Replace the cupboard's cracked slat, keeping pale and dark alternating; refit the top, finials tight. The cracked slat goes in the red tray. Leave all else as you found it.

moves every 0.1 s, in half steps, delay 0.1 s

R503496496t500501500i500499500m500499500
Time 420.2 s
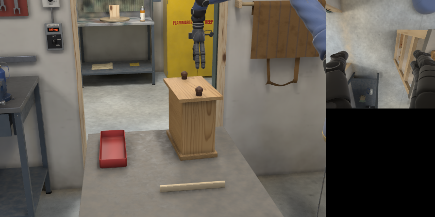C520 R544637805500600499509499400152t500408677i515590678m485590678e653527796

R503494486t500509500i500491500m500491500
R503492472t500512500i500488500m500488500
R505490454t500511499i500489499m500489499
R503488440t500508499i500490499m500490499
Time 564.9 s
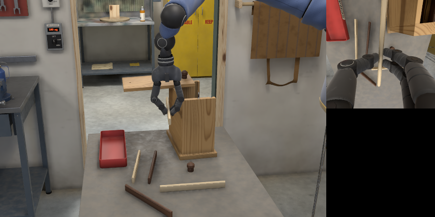C520 R503643625504600500600496504004t500486676i515513678m485513678e557516714

R496598455500508500500e463574457
R499604461500508500500e467578461
R500606469500508500500e470580466
R502606478500508502500e475580473
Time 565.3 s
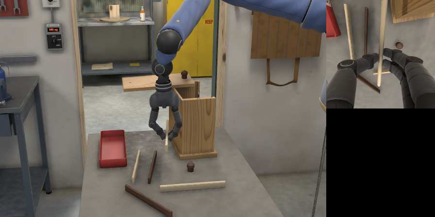C520 R502662616505600500600495499004t500486676i515513678m485513678e549530703

R503606484500506502500
R504598491
R505584497
R502560498
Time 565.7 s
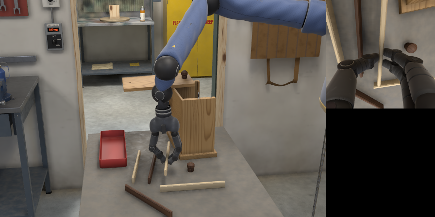C520 R501687612505600500600495495004t500486676i515513678m485513678e545546698

R502536498
R504514499
hold
hold
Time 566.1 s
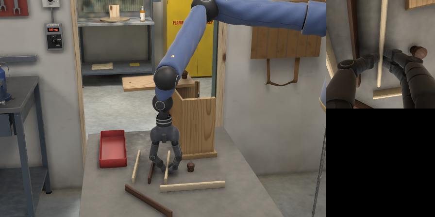C520 R502694612505600499600495495004t500486676i515513678m485513678e544553697

hold
Rt500511496i500491497m500491497
Rt500504499i500497499m500497499
Rt500499500i500501500m500501500
Rt500498500i500502500m500502500
Rt500497500i500503500m500503500
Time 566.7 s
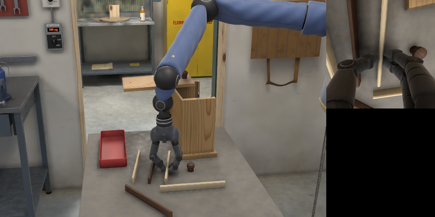C520 R502694612504600499600496495007t500484677i515515679m485515679e544553697

Rt500496500i500504500m500504500
Rt500494500i500506500m500506500
hold
hold
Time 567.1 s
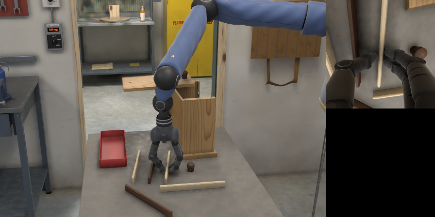C520 R502694612504600499600496495018t500479677i515520679m485519679e544553697

hold
hold
R501488496
R501476496
R502466498e502476498
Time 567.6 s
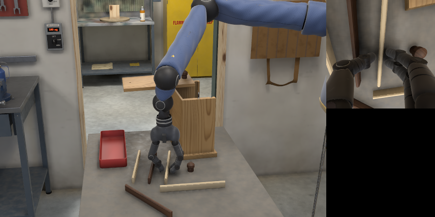C520 R502694612504600499600496495021t500477677i515521679m485521679e544553697

R502456498
R504430499
R507406503
R512394510500498500500
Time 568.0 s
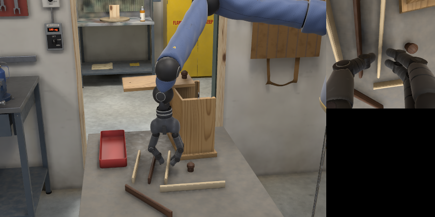C520 R502683612504600499600496495021t500477677i515522679m485521679e545545698

R517392515500496500500e521430526
R524396523500494500500
R527396528500494500500
R530402534502492498500
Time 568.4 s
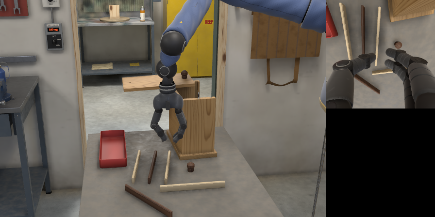C520 R505660616503600499600497497021t500477677i515522679m485521679e550529706

R535404539502492498500
R537410543500492500500e541442552
R539414550500492500500e546442558
R542420557500492500500e548450560
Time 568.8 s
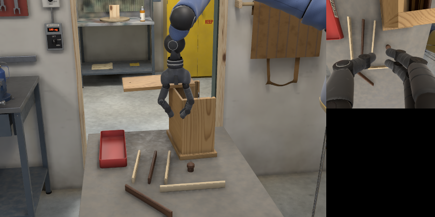C520 R512640625502600500600498503021t500477677i515522679m485521679e559515718

R541426565500492500500
R543436573500492498500
R544452579500492498500
R545480586502492500500e554490579
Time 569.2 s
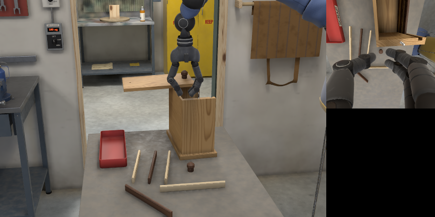C520 R521624640501600499600499509021t500477677i515522679m485521679e572505733

R547508588502492500500e550504579
R546536578502494500500e537524572
R544562567502494500500e527540564
R541578554500494500500e515552552
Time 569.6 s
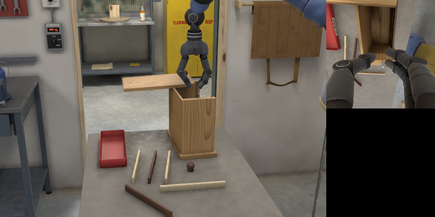C520 R531625660500600500599500515021t500477677i515522679m485521679e583505751

R539586544500494500500e508554544
R534586535502496500500e501554537
R531582528e497554528
R523566517e496544520
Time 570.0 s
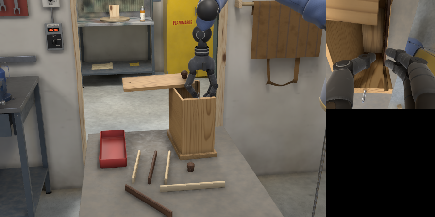C520 R538644671500600500598500519021t500477677i515522679m485521679e585516760

R515544509e497532514
R507520503e500518510
hold
hold
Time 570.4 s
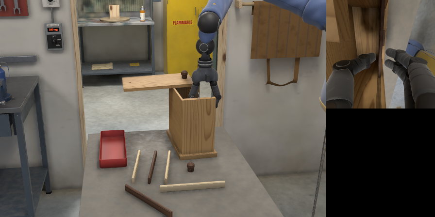C520 R541655674500600500598500519021t500477677i515522679m485521679e584523763

hold
hold
R501514496
R501532494
R501538496
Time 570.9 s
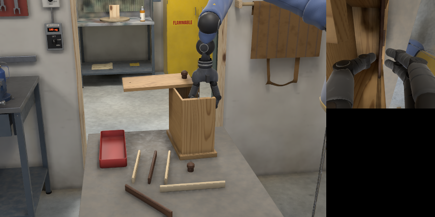C520 R541656674500600500598500519021t500477677i515522679m485521679e584523763

R502530498
R504516499
hold
hold
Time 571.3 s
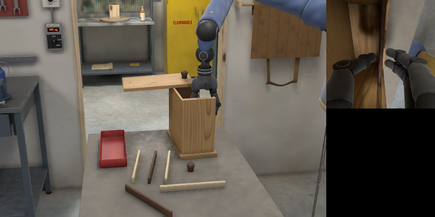C520 R541663673500600500598500519021t500477677i515522679m485521679e581528762

hold
Rt500505500i500495500m500495500
Rt500506500i500494500m500494500
Rt500506500i500494500m500494500
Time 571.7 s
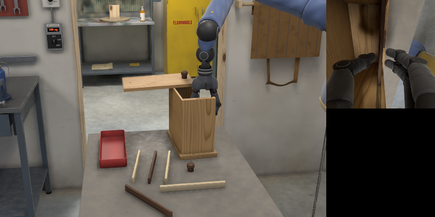C520 R541663673500600500598500519020t500478677i515521679m485521679e581528762

Rt500506500i500494500m500494500
Rt500506500i500494500m500494500
Rt500501499i500494499m500498499
Rt500504498i500496498m500496498
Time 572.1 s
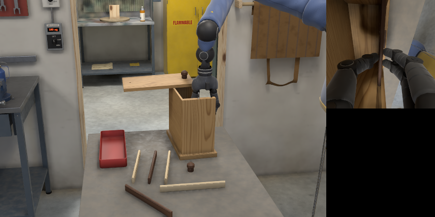C520 R541663673500600500598500519007t500485677i515514679m485514679e581528762

Rt500510495i500493496m500492496
Rt500516493i500490495m500489495
Rt500516493i500489495m500489495
R501494496
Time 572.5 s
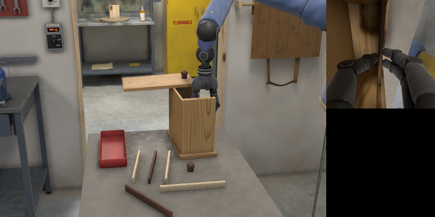C520 R541663673500600500598500519005t500485677i515513678m485513678e581528762

R501472496m500489496e509484504
R502448498e517470505
R503422496e525460509
R501406496e531452510
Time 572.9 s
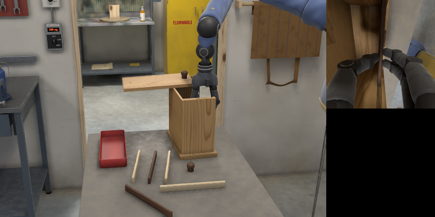C520 R541657673500600500598500519004t500486676i515513678m485513678e583524763

R501402496e533450508
R501400496e533452506
R501400496500498498500e533452506
R501400492e532452504
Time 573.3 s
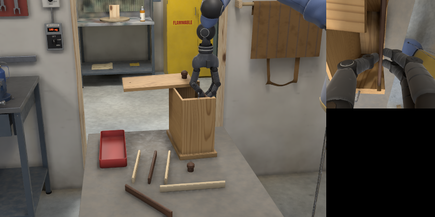C520 R541637674499600500598501519004t500486676i515513678m485513678e590513764

R507406471e519452487
R513414443e503452472
R517434420e484458454
R522454404e470466442
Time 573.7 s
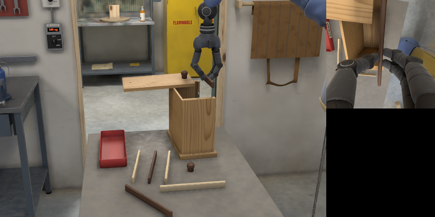C520 R543617668500600500598500520004t500486676i515513678m485513678e594501760

R526478395500500498500e460478433
R526494393e454488430
R526506393498500498500e449496427
R526516395e445504425
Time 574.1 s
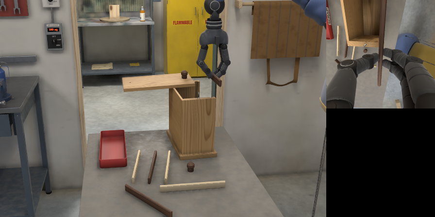C520 R548611646500600501598500519004t500486676i515513678m485513678e586494744

R525526399e447510423
R527532399498500498500
R526540403
R525550409500500498500
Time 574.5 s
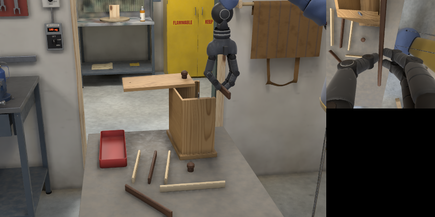C520 R553617623502600501598498519004t500486676i515513678m485513678e573495725

R520568424e449540427
R517582440e450554440
R514594458498500500500e452566454
R511600472e456570463
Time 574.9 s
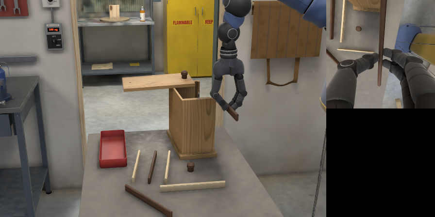C520 R558632606503600502598497519004t500486676i515513678m485513678e561503707

R508606481500500500500e459576470
R507608487e462580473
R506608491500500500500e466580477
R503606493e469580480
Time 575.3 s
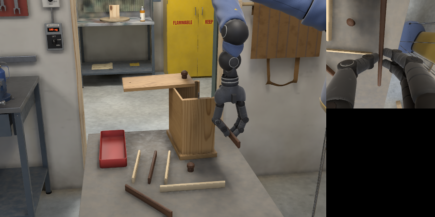C520 R559655601504600501598496520004t500486676i515513678m485513678e552519698

R503608494500500500500e472582485
R503604496e476582485
R504594499e480576486
R504582499e485566491
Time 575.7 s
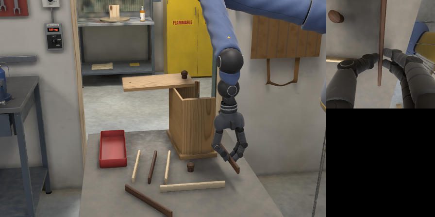C520 R560679600505600501598495520004t500486676i515513678m485513678e546537692

R502560500e491548494
R502534500
R500512498
R502502498
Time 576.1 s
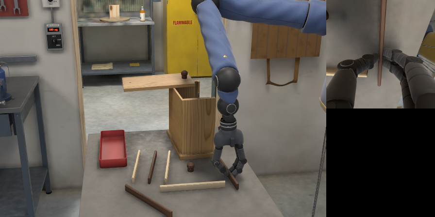C520 R560693600505600501598495520004t500486676i515513678m485513678e543547690

hold
hold
Rt500511496i500492497m500491497
Rt500504499i500497499m500497499
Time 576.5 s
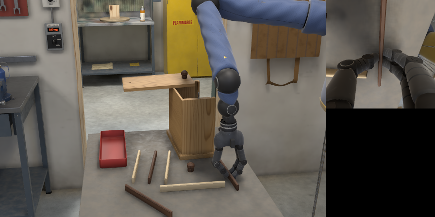C520 R560694600504600501598495520004t500486676i515513678m485513678e543548690

Rt500499500i500501500m500501500
Rt500498500i500502500m500502500
Rt500497500i500503500m500503500
Rt500496500i500504500m500504500
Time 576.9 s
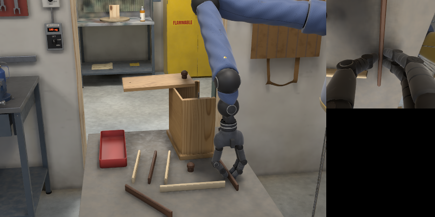C520 R560694600504600501598495520009t500483677i515515678m485515678e543548690

Rt500494500i500506500m500506500
hold
hold
hold
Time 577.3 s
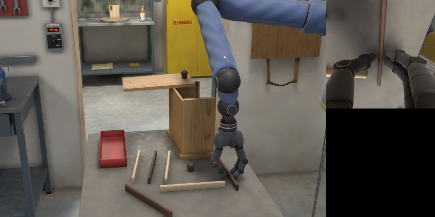C520 R560694600504600501598495520021t500477677i515521678m485521678e543548690

hold
R502488498
R503478496
R501466496
R500458500
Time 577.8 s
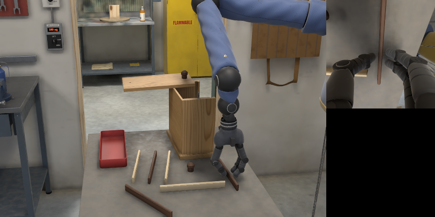C520 R560692600504600501598496520021t500477677i515521678m485521679e544546690

R499438514
R498420530e520438546
R499410540e527428560
R498408544e532428567
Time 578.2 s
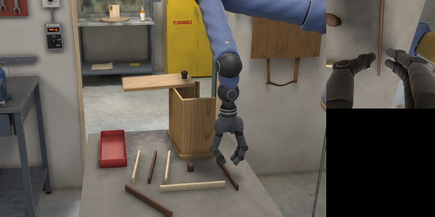C520 R559681603504600501598496520021t500477677i515521678m485521679e546536696

R495408546500500500500e536434568
R493406548e540436571
R494410552e544438571
R494414554500500500500e548444568
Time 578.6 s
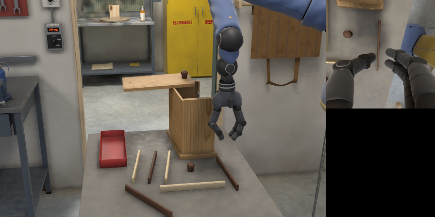C520 R558658615503600500598497520022t500477677i515521678m485522679e555520711

R494416556e552448571
R492416562e557450576
R491422568502500500500e559456576
R491430572502500502500e561466577
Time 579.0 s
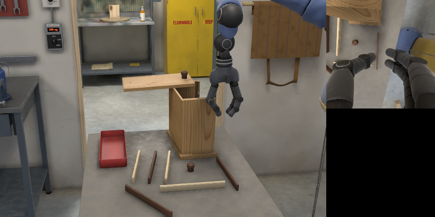C520 R556640629503600500598497520022t500477677i515521678m485522679e567507727

R487444579e562476581
R484458586500500500500e562488583
R481484590500500500500e552506579
R477510591502500502500e543522573
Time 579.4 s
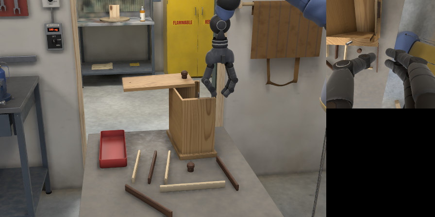C520 R553627647502600500598498520022t500477677i515521678m485522679e581501745

R472540582e525538560
R471562568e510548547
R474578554502500502500e496556532
R478586543e489558524
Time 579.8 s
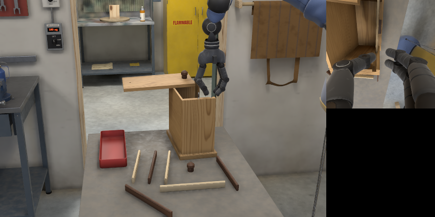C520 R546635666501600499598499520022t500477677i515521678m485522679e588508759

R484588530e483556515
R488584518
R494568509
R500546502
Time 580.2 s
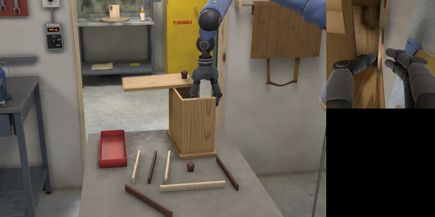C520 R542652673501600500598499520022t500477677i515521678m485522679e584520762

R502520498
hold
hold
hold
